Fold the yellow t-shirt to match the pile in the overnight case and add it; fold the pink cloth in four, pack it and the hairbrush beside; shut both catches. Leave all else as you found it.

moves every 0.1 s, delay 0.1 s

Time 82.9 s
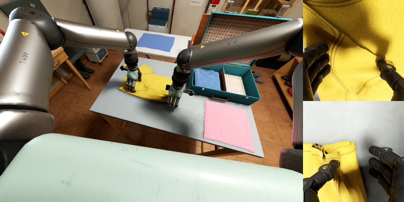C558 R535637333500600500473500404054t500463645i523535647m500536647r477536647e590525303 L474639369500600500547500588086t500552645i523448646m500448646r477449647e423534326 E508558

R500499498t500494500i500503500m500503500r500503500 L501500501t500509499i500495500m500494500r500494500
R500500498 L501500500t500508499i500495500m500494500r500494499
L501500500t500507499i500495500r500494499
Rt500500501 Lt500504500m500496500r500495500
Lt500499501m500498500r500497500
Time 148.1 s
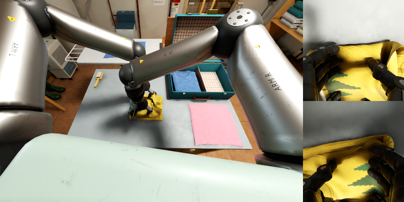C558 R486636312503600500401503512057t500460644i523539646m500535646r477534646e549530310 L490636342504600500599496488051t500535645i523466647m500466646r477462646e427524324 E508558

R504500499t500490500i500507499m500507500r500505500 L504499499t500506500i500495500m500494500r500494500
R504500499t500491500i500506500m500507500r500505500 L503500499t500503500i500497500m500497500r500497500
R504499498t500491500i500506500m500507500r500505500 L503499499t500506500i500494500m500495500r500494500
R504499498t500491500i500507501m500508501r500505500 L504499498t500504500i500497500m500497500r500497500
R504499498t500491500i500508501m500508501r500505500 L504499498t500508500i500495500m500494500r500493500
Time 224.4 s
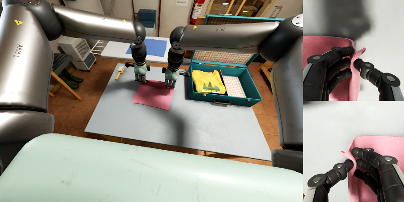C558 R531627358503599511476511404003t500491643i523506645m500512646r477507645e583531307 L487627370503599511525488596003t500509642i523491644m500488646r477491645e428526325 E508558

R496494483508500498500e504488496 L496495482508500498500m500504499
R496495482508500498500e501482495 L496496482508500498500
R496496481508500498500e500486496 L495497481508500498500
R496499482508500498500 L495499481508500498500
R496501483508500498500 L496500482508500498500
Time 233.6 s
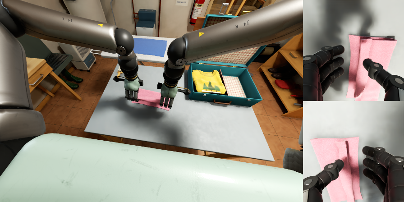C558 R522622323500600500475500403033t500473645i523524647m500525647r477524647e584513301 L478622334500600500524500597033t500526645i523475647m500475647r477475647e412522319 E508558

R500500505499500500500t500502500i500499500m500499500r500498500 L502500504499500501500t500499500r500501500
R501501507t500505499i500497499m500497499r500496499 L504501506t500496499i500502499m500502499r500503499
R501502509498500501500t500503500i500496500m500496500 L505502509499500500500t500499500i500501500m500502500r500502500
R500502511498500501500t500503499i500498499m500498499r500498499 L505502510498500501500m500501500r500501500
R500502511498500501500t500505498i500497499m500497499r500497499 L505502510498500501500t500498500i500501500m500502500r500501500e514501505
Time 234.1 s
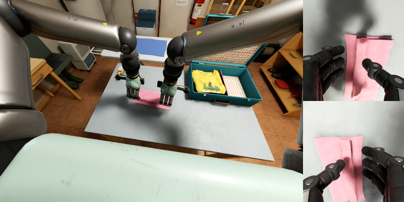C558 R523622327500600498475498403028t500477645i523522646m500523646r477521646e583514302 L480622337499600498524502597030t500524644i523476646m500477646r477477646e415522320 E508558

R501503511498500500500t500502500i500498500m500498500r500498500 L506503510498500500500t500499500m500501500e513500504
R501504511498500500500t500503501i500496501m500496501r500496501 L506504510498500500500t500496500i500504500m500505500r500505500
R500505510498500501500t500502501m500497501r500497501 L505504510498500501500t500496500m500505500r500505500
R500505510498500501500t500503500i500495500m500496500r500496500 L505504509498500501500i500504500m500505500r500505500
R501505510t500501500i500499500m500499500r500499500 L505504509t500496500i500504500m500505500r500505500
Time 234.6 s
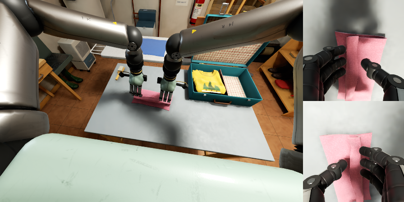C558 R522624333499600494475494403021t500480645i523518647m500519647r477518647e581517304 L483624343498600494524506597023t500522645i523479646m500481647r477480647e421523322 E508558

R501505510498500501500t500504499i500497499m500497499r500497499 L505505509498500500500t500496500i500504500m500505500r500505500
R500505510498500501500t500502500i500497500m500497500r500497500 L505505509t500496500i500504500
R500506511498500501500t500504500i500495500m500495500r500495500 L505506509498500501500t500496500i500504500m500504500r500504500
R500507511497500501500t500504500 L505507510497500501500t500496500i500504500
R501508509497500501500i500496500m500496500r500496500 L505508509497500501500t500496500i500504500m500503500r500503500
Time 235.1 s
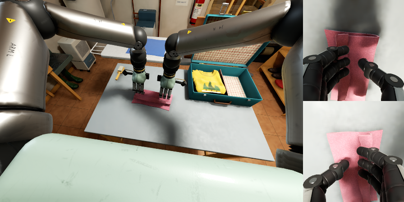C558 R523628339497599490475489404014t500483644i523514647m500515647r477514647e578520306 L485628349497599490524511596012t500517644i523484646m500487647r477487647e427525325 E508558

R501509507497500500500t500500501i500499500m500499500r500499500 L504509507497500501500t500496500i500504500
R501510505498500500500t500503499i500497499m500498499r500498499 L503509504t500499500i500501500
R500510501t500500501i500499500m500499500r500499500 L501510501499500500500t500496499i500502500m500503499r500503499
R500510499t500501500 L500510499t500499500i500502500m500501500r500501500
R500509499500500500500t500503499i500498500m500498500r500498500 L500509499t500498500i500501500m500501500r500501500
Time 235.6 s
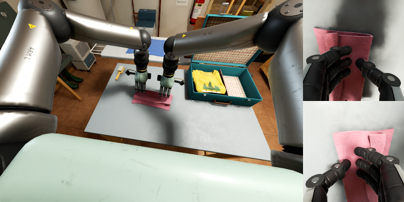C558 R523633343496599485476484404007t500487644i523510646m500511646r477510646e574525308 L487633352496599485524516596005t500513644i523488646m500490647r477490647e433529326 E508558

R501508499t500501500i500500501m500499500r500500501 L500508499t500500501m500499500
R501506499t500502500i500499500r500499500 L500506499t500499500i500501500m500501500r500501500
R500504499t500504498i500498499m500498499r500498499 L500503499t500500501m500499500r500499500
Rt500506498i500496498m500497499r500496498 L500501499
Rt500504499r500497499 Lr500499500
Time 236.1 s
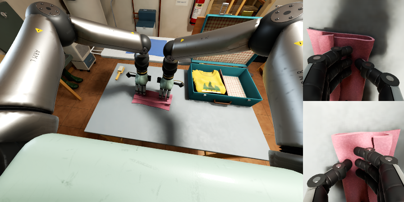C558 R523637343496599485476484404003t500489644i523509647m500510646r477509647e573528309 L487637352496599485524516596002t500511645i523490646m500491646r477491647e434532327 E508558

hold
Ri500499500m500499500 Lt500501500
Rt500499500
Rt500498501i500500501 Lt500502500
Rr500500501
Rt500498501i500501500m500500501
R501500499499500501500t500498501i500501500r500501500 L500500498499500501500t500504501i500498500m500499500r500499500
R501500498497500501500t500497501i500503500m500501500r500502500 L500500498496500501500
R500500498495500501500t500495501i500505501m500503500r500505500 L500500498495500501500t500506501i500497500m500497500r500497500
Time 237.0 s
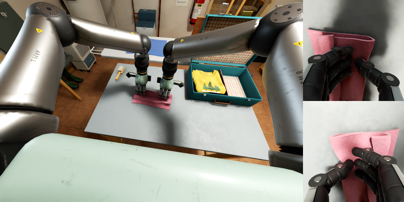C558 R523637343496599484476484404000t500492643i523507646m500509647r477507646e574528309 L487637352495599484524516596004t500512645i523490646m500490646r477490646e434532327 E508558

R500500498494500501500t500494502i500506501m500505500r500506501 L500500498495500501500r500497500
R500500497496500501500m500504500 L500500498497500501500t500507500i500497500m500496500r500496500
R499501496500500500500t500491501i500505500m500505500r500505500 L500501497500500500500t500507500i500497500r500496500
R499501495503500500500t500492501i500503500m500503500r500503500 L500501496502500500500t500508501i500496500m500497500
R499500495504500499500t500489501i500505500m500505500r500505500e502496499 L499500495503500499500t500509501i500496500m500496500r500496500
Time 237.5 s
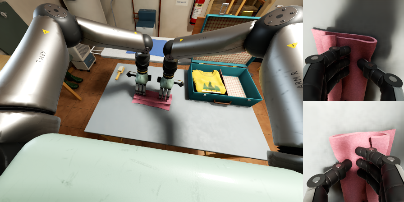C558 R522637342495597478476478406007t500488644i523513647m500513646r477513647e572529309 L487637351494597478524522594012t500516644i523486646m500486646r477486646e437533328 E508558

R500500496503500499500t500491502i500503500m500502500r500502500e500496499 L500500496503500499500t500509501i500496500m500496500r500496500
R500501496502500499500t500488502i500505500m500505500r500505500 L500501497503500499500t500509501i500496500m500496500r500496500
R500501497502500500500m500503500r500503500 L500501497503500499500t500509501i500496500m500496500r500496500
R500501497502500500500t500487501i500505500m500505500r500506500 L500500497t500509501i500496500m500496500r500496500
R500501497502500500500t500489501i500503500r500503500 L500500497502500500500t500510501i500495500m500495500r500495500
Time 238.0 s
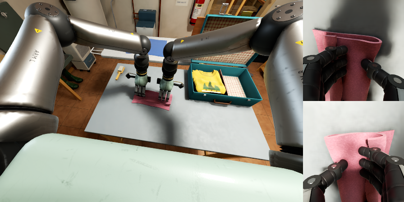C558 R522637341496599484476483404020t500480644i523518646m500518646r477518647e574527309 L486637350496599484524517596024t500523644i523481646m500481646r477481646e433532327 E508558

R500501497502500499500t500487501i500505500m500505500r500505500 L500501497t500509501
R500501497502500499500 L499501497502500500500t500510501i500495500m500495500r500496500
R500501497t500488501i500505500m500505500r500505500 L499501497i500497500m500497500r500497500
R500501497501500500500t500489501i500504500m500504500r500504500 L499501497501499499500t500509501i500496500m500496500r500496500
R500502497t500489501i500505500m500504500r500505500 L500501497m500497500
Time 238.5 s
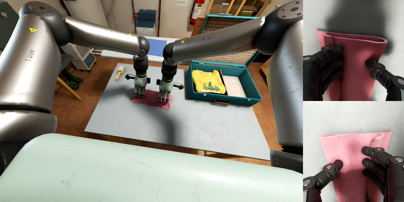C558 R522637340497599487476487404035t500471644i523524646m500524646r477524647e575526308 L486637349496599487524513596038t500531645i523475646m500475646r477475646e431532327 E508558

R500502497501500500500t500489501i500507500m500505500r500505500 L500501497501500500500t500509501i500496500m500496500r500495500
R500501497i500507500 L500501497
R500501497501500500500t500489501i500508500m500505500r500505500 L500501497501500500500t500509501i500495500m500495500r500495500
R500502497i500507500 L500501497r500497500
R500502497t500490500i500508500m500505500r500505500 L500501497t500508500i500495500m500495500r500496500
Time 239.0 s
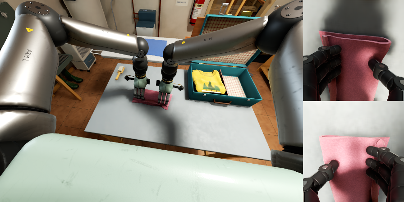C558 R521637339497599490476489403049t500463645i523532646m500530646r477530647e576526308 L486637347497599489524511596049t500537645i523470646m500470647r477469646e429532327 E508558

R500502496500500500500t500492500r500503500 L500501497501500499500i500497500m500497500
R500502496t500491500i500507500m500505500r500504500 L500501497t500507500i500496500m500496500r500496500
R500501497501500500500 L499501497
R500501497t500492500i500502500m500504500r500505500 Lt500507500i500496500m500495500r500495500
R500501497i500499500m500503500 L500501497500500500500
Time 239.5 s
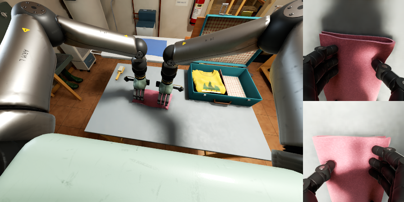C558 R521637337497600491476491403061t500457644i523541646m500536646r477535647e577525308 L485637346498600491524509597060t500542645i523465646m500465646r477465646e427532326 E508558

R500501496t500493500i500500501m500504500r500505500 L500501496t500507500i500495500m500495500r500495500
R500501496500501499500t500494501 L500500497501500500500t500505500m500497500
L500500498
R501501498500500500500t500497501i500499500m500499500r500499500 L500501498t500502500i500501500m500501500r500501500
R501501499t500505500i500497499m500497500r500497500 Lt500495500i500503500m500503500r500503500
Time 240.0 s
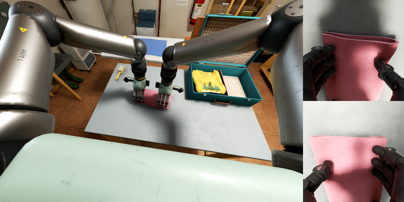C558 R521637336498600492475492403070t500452645i523541647m500540646r477541647e577525308 L485637345498600492524508597069t500547645i523459646m500460646r477459646e426531326 E508558

Rt500510500i500495499m500495500r500495500 Lt500491500i500505500m500505500r500505500
Rt500512499i500495499m500495499r500494499 Lt500488500i500506500m500505500r500506500
Rt500511500i500496500m500495500 Lm500505500
Ri500496500m500496500r500496500 Li500504500m500504500r500504500
Rt500504500m500496500r500497500 Li500504500m500504500r500504500
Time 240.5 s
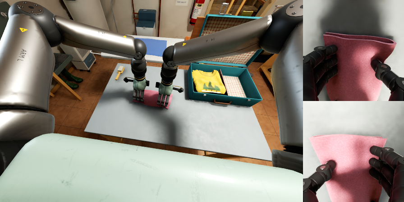C558 R521637336498600493476492403056t500461645i523536646m500535646r477535646e577525307 L485637345498600493524508597057t500539645i523465646m500464647r477465647e425531326 E508558

Ri500497500r500497500
Ri500497500m500497500r500497500 Li500503500m500503500r500503500
Lt500499500
Li500502500
hold
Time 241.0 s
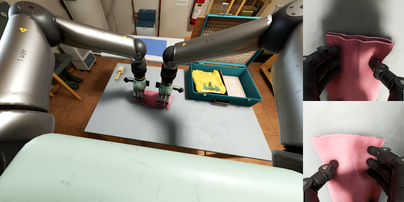C558 R521637336498600492476492403049t500463645i523532646m500530646r477531646e577525307 L485637345498600492524508597050t500537645i523469647m500469647r477469647e425531326 E508558

Lr500501500
hold
R500500498t500501500 L500499499
R500496498t500499500i500501500m500502500r500502500 L500495499t500501500i500498500m500499500r500499500
R500491498t500500501m500503500 L500490499t500499500m500498500r500498500
R500485498500502500500t500497500i500506500m500508500r500507500 L499485499500502500500t500503500i500493500m500494500r500493500
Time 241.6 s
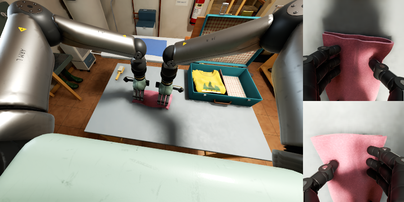C558 R521636336498600492476492403049t500463645i523532646m500531646r477531646e577525307 L485636345498600492524508597050t500537645i523469647m500469647r477469647e425531325 E508558

R500480499501505499500t500500501i500503500m500504500r500503500 L497480500501505500500t500499500i500497500m500497500r500497500e498485496
R499478499503509499500t500497500i500505501m500505501r500506501 L490477504503509499500t500503500i500494500m500495500r500495500
R498478499504513499500t500499500i500502501m500502501r500502501 L482477508504513498500t500501500i500498500m500498500r500498500
R497481499504515498500t500498499i500502500m500502500r500502500 L476478511504514498500t500502500i500497500m500497500r500497500
R496486499503515498500t500499500 L475481512503515499500
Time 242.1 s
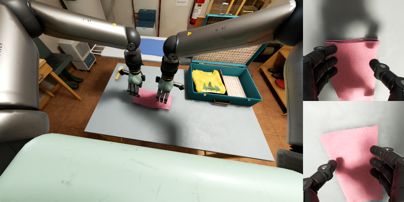C558 R520626336499600497461497408058t500461645i523537647m500537647r477537647e579519305 L479625348499600497539503592056t500538645i523463647m500464647r477464647e420523322 E508558

R496490500502515499500 L478484512502515499500
R497493501501515500500t500501500i500499500 L482486512501514500500
R496495500500515500500t500501500e495500501 L484487512500513500500
R495496500500515500500m500499500r500499500 L485487512500514500500
R493496500500515500500 L485488513500514501500
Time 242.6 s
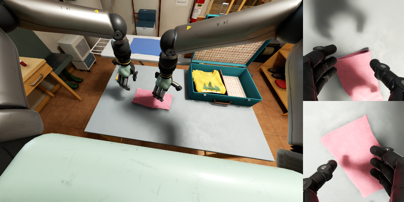C558 R518621336500600499436499423059t500461645i523537647m500538646r477537646e578518305 L468617355500600500562500578059t500539645i523462647m500462647r477462647e411518317 E508558

R493496500500516500500t500501500 L486488513500514501500
R493496501500516500500 L487489514500514500500
R493497501500515500500i500499500m500499500 L487490513500513500500e502492498
R493498501500515500500t500501500 L487491514500513500500
R493498501500515500500m500499500r500499500 L487492514500514500500
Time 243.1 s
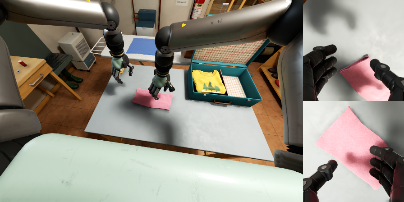C558 R514620337500600499417499445058t500461645i523536647m500537646r477537646e576520306 L460612363500600500581500559059t500539645i523462647m500462647r477462647e410515315 E508558

R493498501500515500500t500503500i500498500m500499500 L486494515500514500500
R493498501501515500500t500501500i500499500 L486494516500514500500
R493499501501515500500t500502500i500499500m500499500r500499500 L486495516500514501500
R494499500500516500500t500501500 L486496516501514500500
R494500500500516500500 L485497517501514500500e502507504
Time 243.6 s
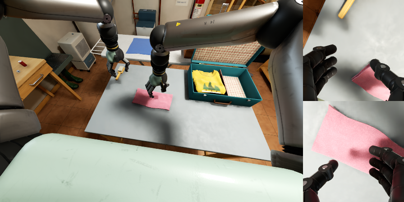C558 R509620338500600500404500471055t500463645i523535647m500536646r477536646e573522307 L452609372499600500594501535059t500539645i523462647m500462647r477462647e411513314 E508558

R494499500500515500500m500499500r500499500 L484497517500514500500e505508506
R494500500500515500500e493502501 L484497518500515500500e509505506
R494500500500515501500i500499500m500499500e492500501 L485497519500515500500
R494500500500515500500m500499500r500499500e492500501 L485498519500514501500e512506508
R494500501501515500500e492503502 L485498519501514501500e511510509
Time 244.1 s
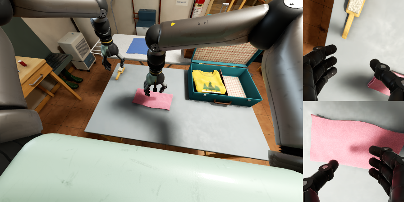C558 R506620339499600499400499500054t500463645i523535647m500535647r477535646e569523308 L443608383500600500600500508059t500539645i523462647m500462647r477462647e413514316 E508558

R495502501501514500500e494505502 L486498518501513500500
R495501500500512500500t500501500m500499500r500499500e493502501 L487498516500512500500
R496500499500509500500e494500500 L491498512500509500500
R498500499500507500500e496500500 L494498508500506500500
L497498503
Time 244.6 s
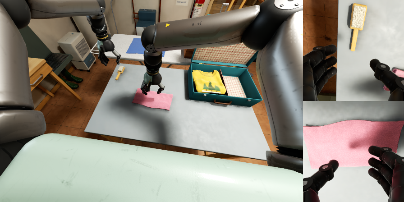C558 R503620340500600500403500522053t500464645i523535647m500534647r477534646e566524308 L437608392500600500599500487059t500539645i523462647m500462647r477462647e419517319 E508558

hold
hold
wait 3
L502499498
hold
L501499498
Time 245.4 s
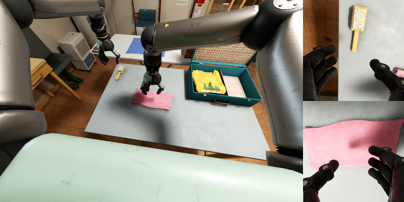C558 R503621340500600500403500524052t500464645i523535647m500534647r477534646e565524308 L436608392500600500599500486059t500539645i523462647m500462647r477462647e420517320 E508558

hold
Li500501500m500501500r500501500
R501501499 L501501498
R501504499500501501500t500499500m500501500r500501500 L501503499t500499500
R502507499 L501506499500501500500t500497500i500501500m500501500r500501500
R502509498i500501500 L502509499t500494500i500503500m500503500r500503500
R502511498501501500500 L502511499501501500500t500498500
